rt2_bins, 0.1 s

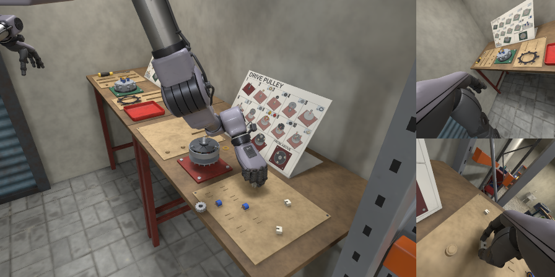R 173 -537 18, -3 -3 -100, -81 -59 4, 3, tips 14 35 124, 22 62 125, 5 44 71, -11 40 63, -27 38 57. L 593 425 260, 0 0 -100, -100 0 0, 96, tips 15 12 123, 26 -105 124, 5 -106 125, -16 -106 122, -40 -102 103. Base. Camera -541 -424 594, 86 5 -50, 6 -100 0

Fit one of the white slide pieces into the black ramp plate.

0 128 128 130 128 128 128 255 128 128 128 128 128 128 128 128 128 128 128 128 128 128 127 128 128 128 128 128 128 0 128 128 128 128 128 128 128 128 128 128 128 128 128 128 128 128 128 128
